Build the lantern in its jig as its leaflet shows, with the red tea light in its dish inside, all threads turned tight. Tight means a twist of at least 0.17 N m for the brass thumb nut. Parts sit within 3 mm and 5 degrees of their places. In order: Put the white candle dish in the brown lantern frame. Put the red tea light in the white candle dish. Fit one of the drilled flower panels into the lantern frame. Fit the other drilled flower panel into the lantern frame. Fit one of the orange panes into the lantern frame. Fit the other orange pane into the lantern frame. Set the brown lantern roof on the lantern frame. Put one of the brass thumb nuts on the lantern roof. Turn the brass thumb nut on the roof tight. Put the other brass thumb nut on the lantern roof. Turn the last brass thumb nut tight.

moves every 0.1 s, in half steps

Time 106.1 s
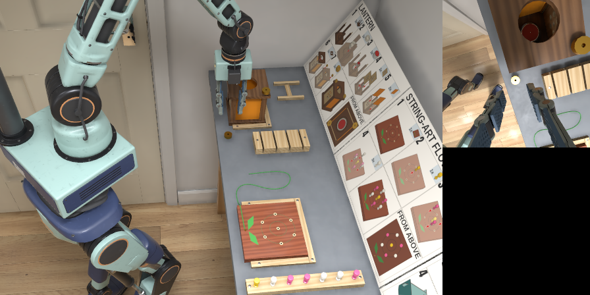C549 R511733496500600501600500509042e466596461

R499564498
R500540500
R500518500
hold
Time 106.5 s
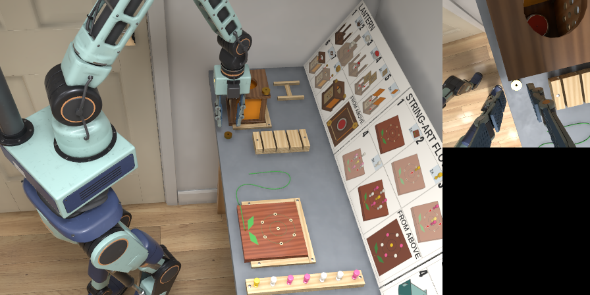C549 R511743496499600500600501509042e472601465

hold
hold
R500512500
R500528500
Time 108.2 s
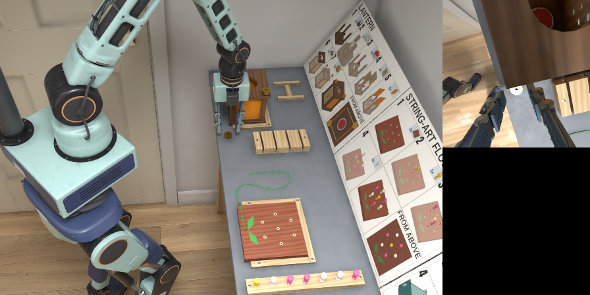C549 R511747496499600501600501509042e475603466

R500466500
R501484502
hold
hold
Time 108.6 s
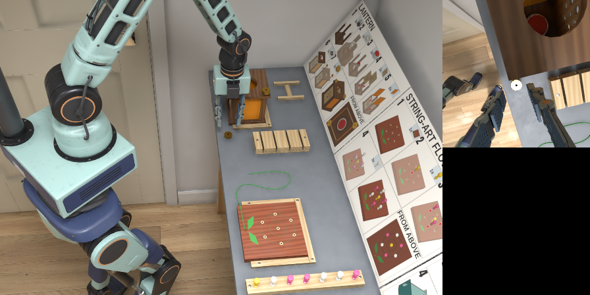C549 R511743496499600500600501509042e472600465

hold
R500514500
R500528500
R500546500
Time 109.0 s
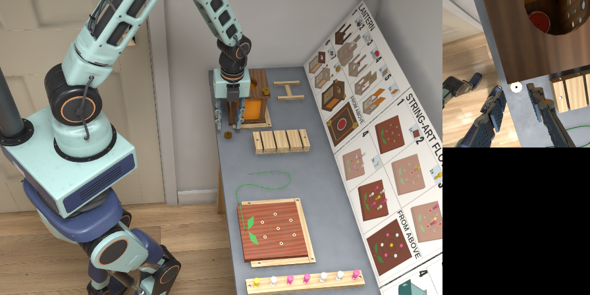C549 R511747496499600500600501509042e474602466

R500558500
R500550500
R500534500
R500514500
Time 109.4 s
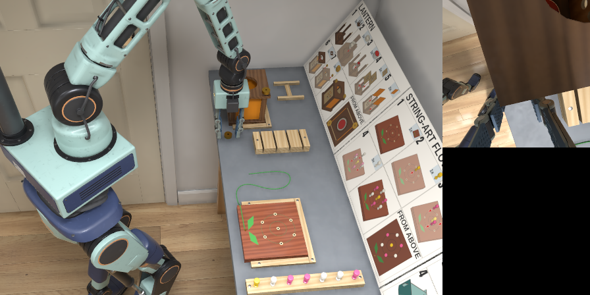C549 R511756496499600500600501509042e480608470

R499504498
hold
hold
R500488500
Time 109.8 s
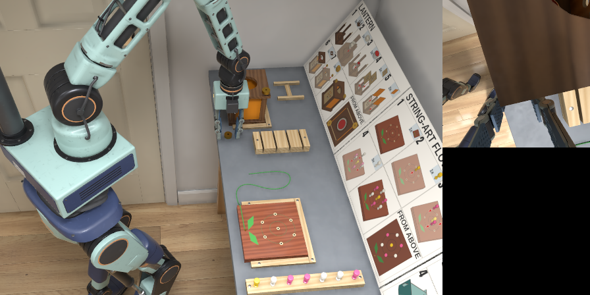C549 R511756495499600500600501509042e480608470

R500472500
R500454500
R500444500
R500448500e473472476
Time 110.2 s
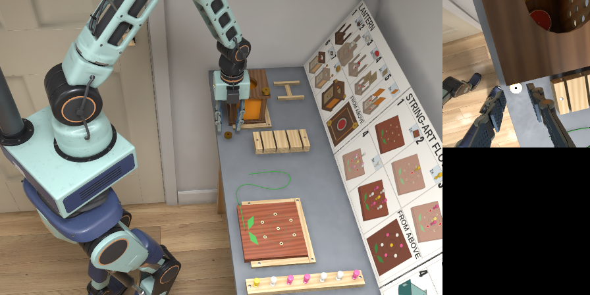C549 R511747496499600500600501509042e475603467

R500466500e483482482
R501484502500498500500e492492493
Re497496499
hold
hold
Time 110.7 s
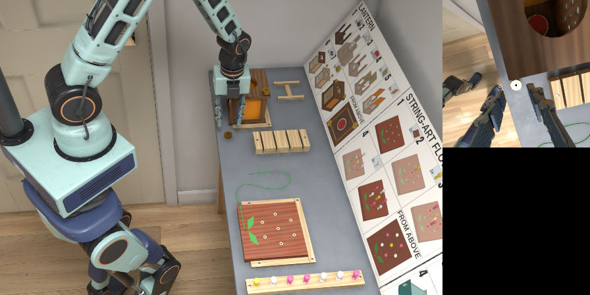C549 R511743496499600501599501510042e472600465

R500514500
R500528500
R500548500
R500558500500502500500
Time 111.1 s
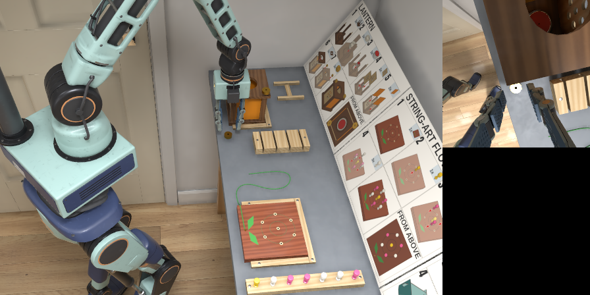C549 R511749496499600500600501510042e476604467

R500550500
R500532500
R500516500
hold
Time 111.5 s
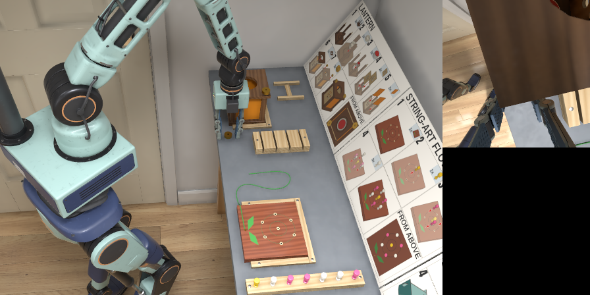C549 R511756496499600500600501509042e480608470

hold
hold
R500486500
R500472500
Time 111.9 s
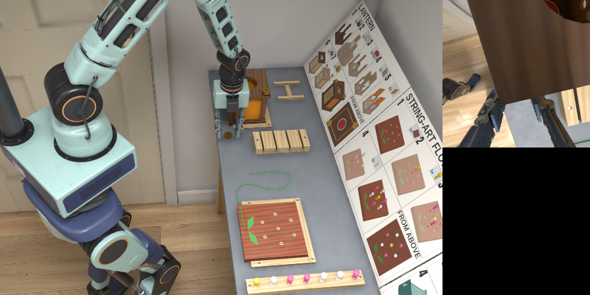C549 R511755496499600501600501509042e479608470

R500454500e476472477
R497444499e471468472
R499450498e472472479
R500466500e482482487
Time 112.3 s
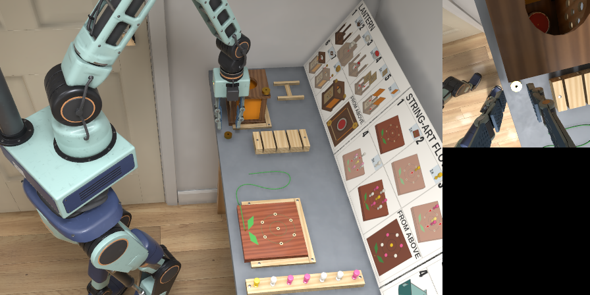C549 R511744496499600501600501509042e473601465

R501484502e492492493
R500494500
R500500500
hold
R500504500
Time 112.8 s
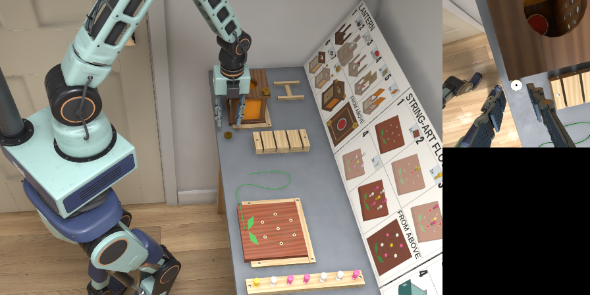C549 R511743496499600500600501509042e472600464

R500514500
R500528500500498500500
R502546499
R502558499
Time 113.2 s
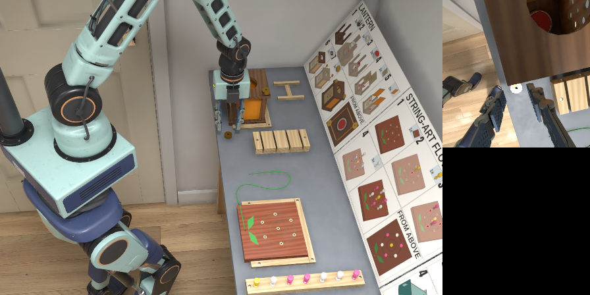C549 R511749496499600500599501510042e476604467

R500550500
R498532501
R500514500
hold
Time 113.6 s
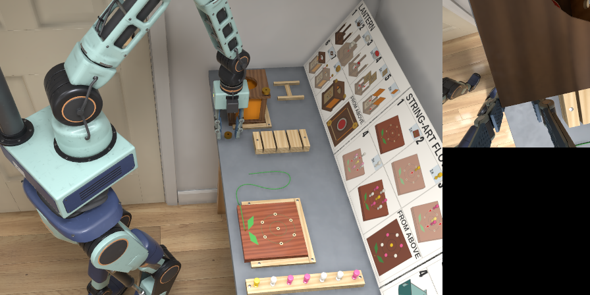C549 R511757496499600500600501510042e480608470

hold
hold
R500488500
R500472500
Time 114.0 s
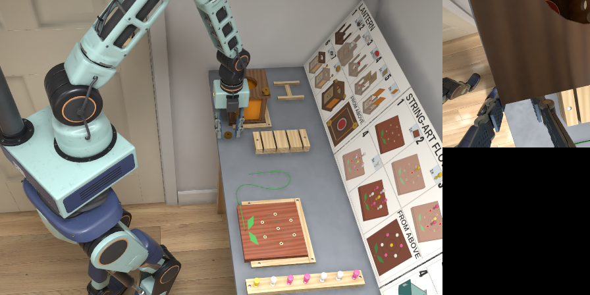C549 R511755496499600501600501510042e479608470

R500454500
R499444498
R499452498
R498466501e484482484
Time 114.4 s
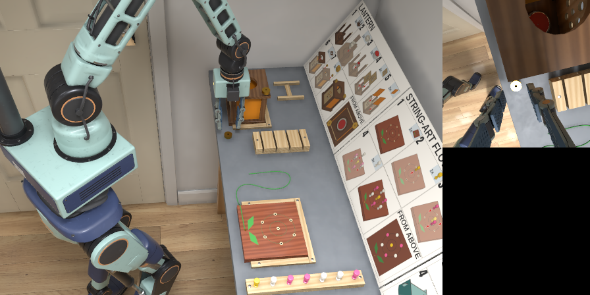C549 R511745495499600501600501510042e473601466

R499482503e492492490
Re498498496
hold
hold
R502514499
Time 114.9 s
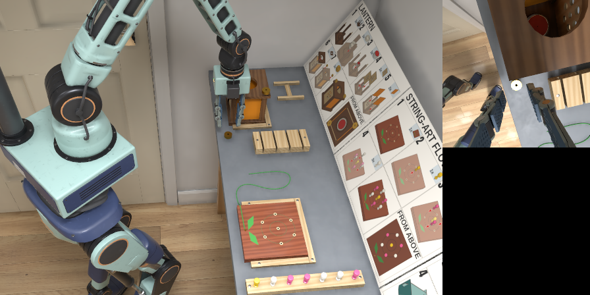C549 R511743496499600500599501510042e472600464

R500530500
R500548500
R500558500
R500550500
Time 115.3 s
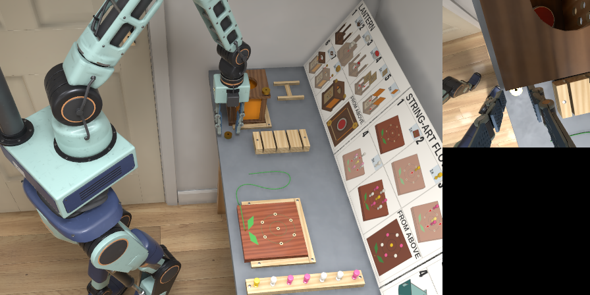C549 R511752496499600500600501510042e478606468

R500534500
R500516500
hold
hold
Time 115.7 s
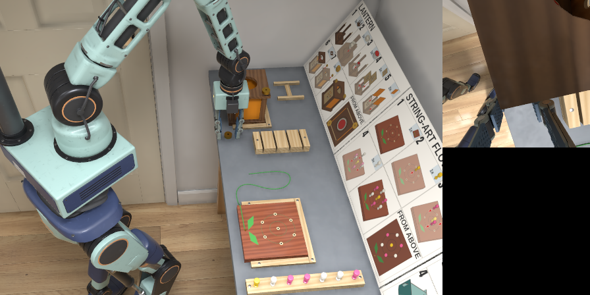C549 R511757496499600500600501510042e480609470

hold
R500500500499500498477
hold
R500498500500500500500
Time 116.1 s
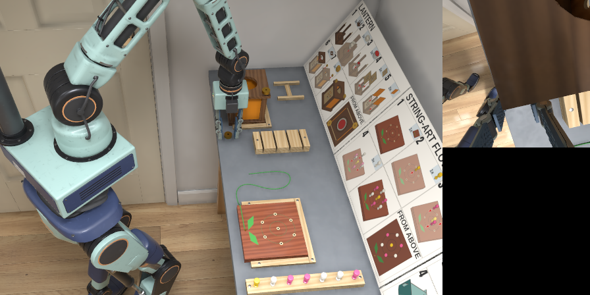C549 R511757496500600500600500510036e480608471

hold
R500500500
hold
R500494500500500500494
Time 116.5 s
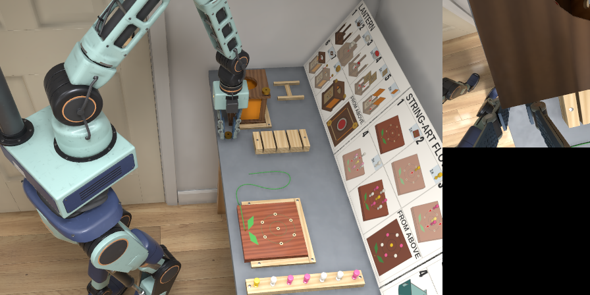C549 R511757496499600500600501510024e480608471

R500482500
R500460500
R500436500e469462469
R500412500
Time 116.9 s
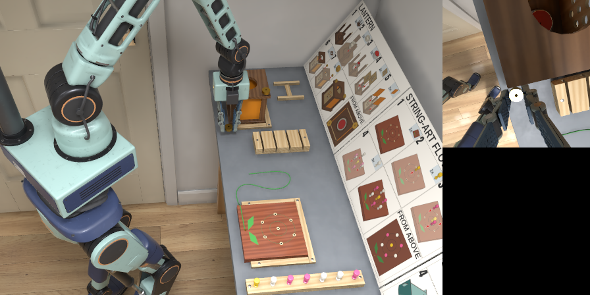C549 R511746496500600500600500510024e475603467

R500394500
R498390501499492503500
R500392504499480503500
R501414511498454501500
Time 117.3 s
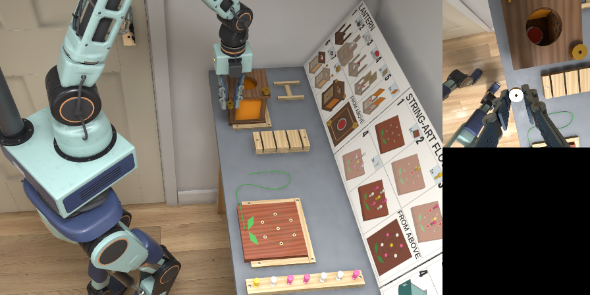C549 R511725496500600500599500517024e461592459

R501452518498420501500
R501478522498398501500e508500482
R501490522499394503500
R502490524501390502500
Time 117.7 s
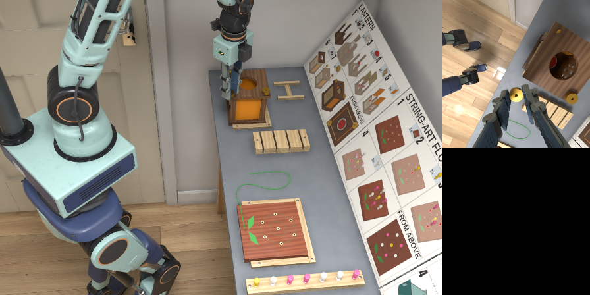C549 R511717501499600500557501582024e461592455

R499492523501392502500
R499492523500392500500
R501492522500392500500
R501492522500392500500e523510483
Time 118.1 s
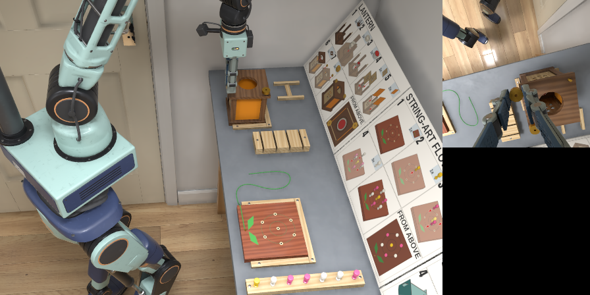C549 R511716506500600500478500598024e464593453

R501492522501392502500
R501492522501394502500
R499492523500392500500
R499492523500392500500
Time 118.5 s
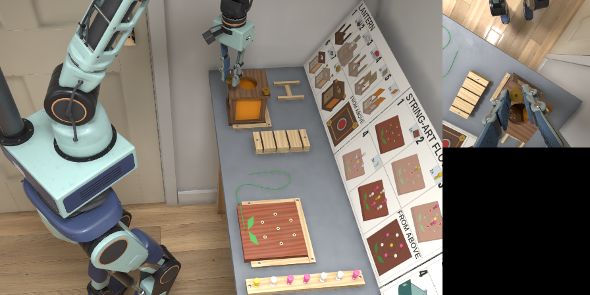C549 R511714510499600500420499560024e469595450

R499492523500392500500e530518484
R501492522500392500500e533522482
R501492522500392500500e534522484
R499492523500392500500e534524488
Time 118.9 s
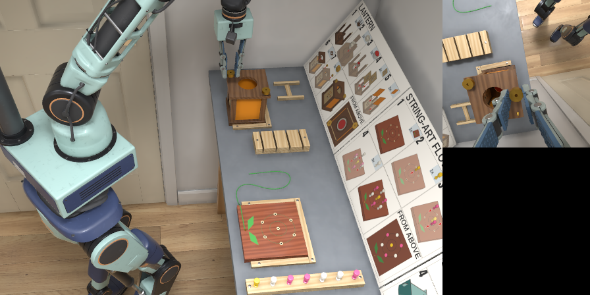C549 R511712516499600500404500473024e476600446

R499492523500392500500e534526488
R499492523500390500500e535530490
R501492522500392500500e535532490
R499492523500392500500e536534492
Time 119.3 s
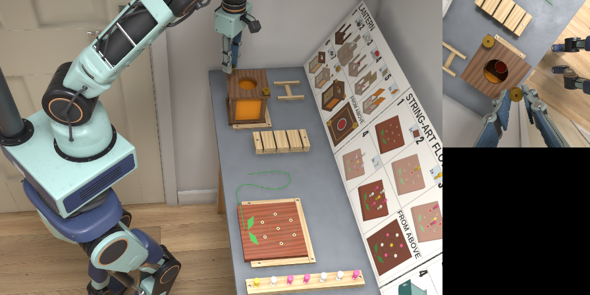C549 R511710520499600500445500417024e484606444

R499492523500390500500e536536494
R501492522500392500500e535536497
R501492522500390500500e536538499
R499492523500392500500e533538502
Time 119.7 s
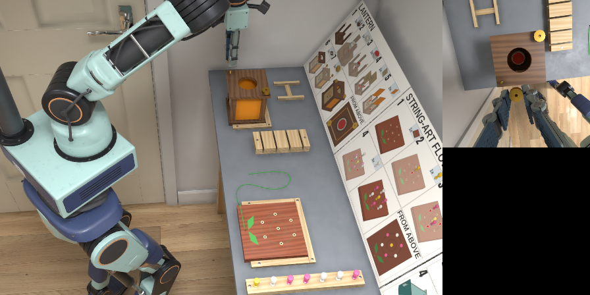C549 R511708526499600500534501406024e491614443

R499492523500394500500e531538506
R499496523500394500500e530540509
R499502523500392500500e529542511
R501524518500412500500e526542511
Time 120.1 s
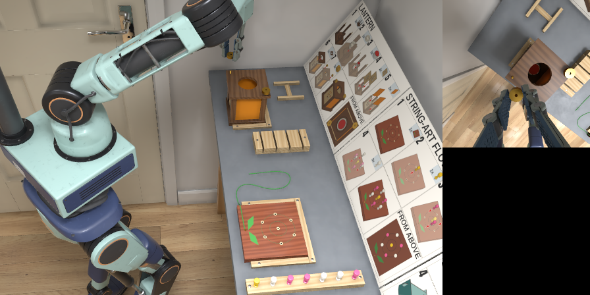C549 R511707531499600501591501458024e498623444

R499554510500448500500e524540510
R499562503500480500500e517532507
R500548500500494500500
R500524500
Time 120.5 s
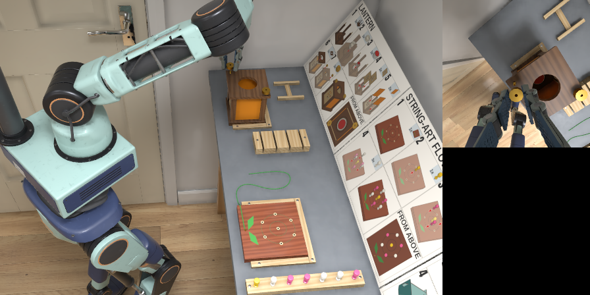C549 R511718531499600500596501473024e502630446

R498510501
hold
R500500500
hold
R501504502
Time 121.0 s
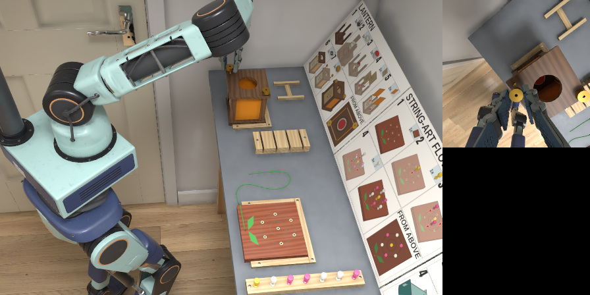C549 R511719532499600500596501472024e502630446

R503510510
R503512514
R503510510
R500508504
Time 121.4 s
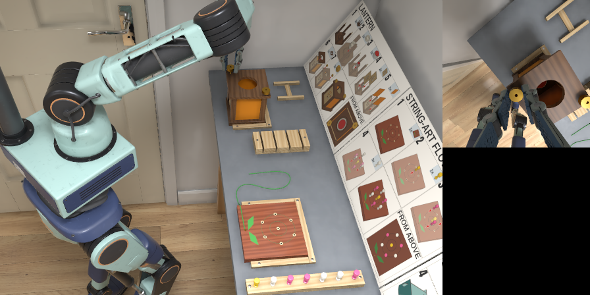C549 R512721534499600500596501472024e503632448

R501506502
R500504500
R500502500
R498502501
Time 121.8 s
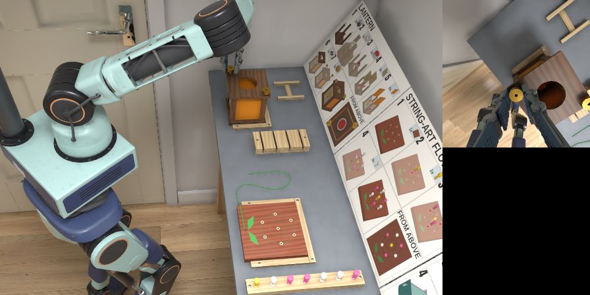C549 R512722534499600500596501472024e503632449

R498502501
R499502498
R501502497
R502504499
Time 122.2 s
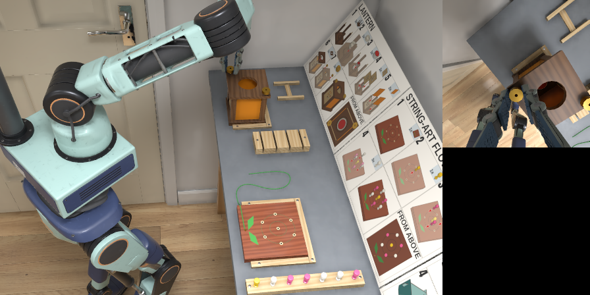C549 R512723534499600500596501472024e503632449

R500506500
R500506500
hold
R500502500
hold
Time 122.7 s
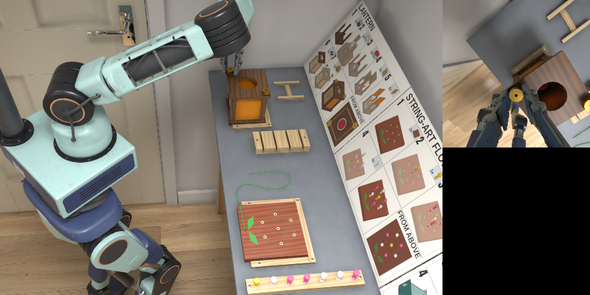C549 R512724534499600500596501472024e503633449

hold
R500502500500544500500
R500502500500592500500e488476507
R500502500500612500500
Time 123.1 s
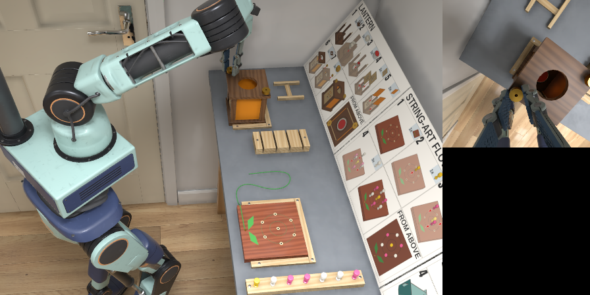C549 R512724534499600501575501434024e502630450

R500502500500616500500
R500502500499618498500e478468514
R500502500499616498500
R500502500500616500500
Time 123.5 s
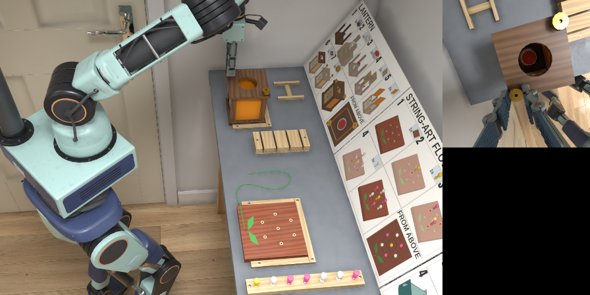C549 R512724534499600501498501400024e497623453

R500502500500616500500
R500502500500618500500e475470521
R498502501499618498500
R500502500500618500500
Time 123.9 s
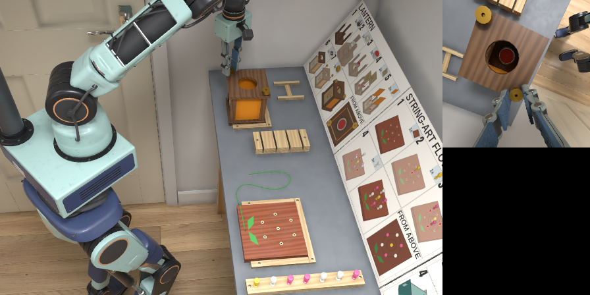C549 R512724534499600500421500438024e491616457

R500502500500614500500e473478522
R500502500500618500500
R500502500500618500500
R500502500500618500500e472480524
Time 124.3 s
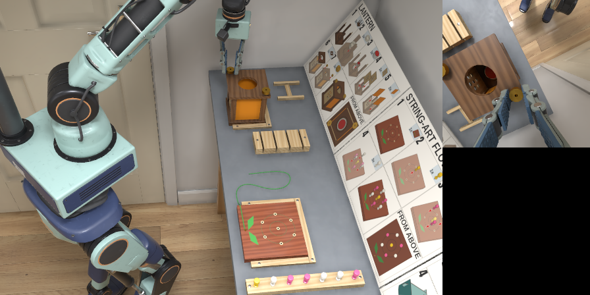C549 R512724534499600501402499522024e485610462

R500502500500614500500
R500502500500618500500
R500502500500616500500
R500502500500614500500e476488522
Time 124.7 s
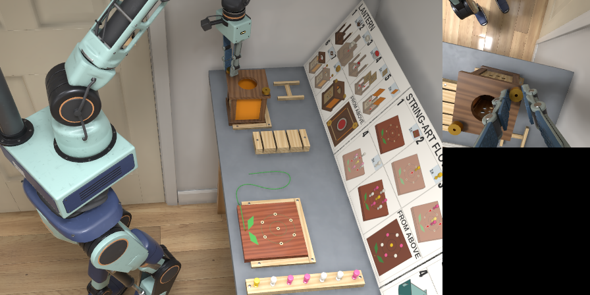C549 R512724534499600501444499583024e479607468

R500502500500618500500
R500502500500620500500
R500502500500616500500
R500502500500616500500e476492522
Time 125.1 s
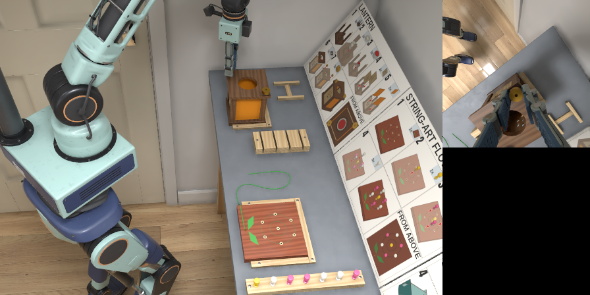C549 R512725534499600501540500592024e473604473

R499502498499618498500
R499502498499618498500
R499502498500614500500e479496520
R499502498500614500500
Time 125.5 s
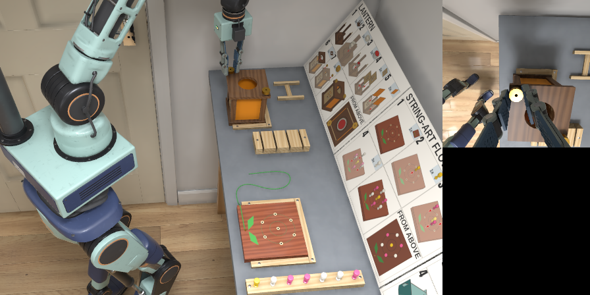C549 R512725534499600501596501528024e468603478

R499502498500616500500
R499502498500614500500
R499502498500606500500
R499502498498564501500
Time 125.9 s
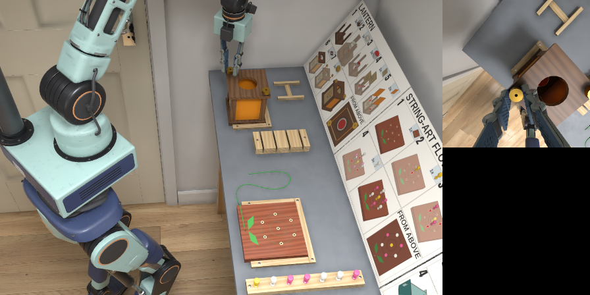C549 R511725534499600501587501451024e463602483

R500502500497522499500
R500502500
hold
R500502500500498500510
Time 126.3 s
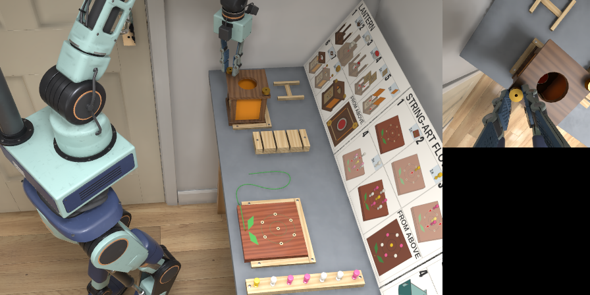C549 R511725534499600500585501447024e462602484

hold
hold
hold
R500498500500492500500
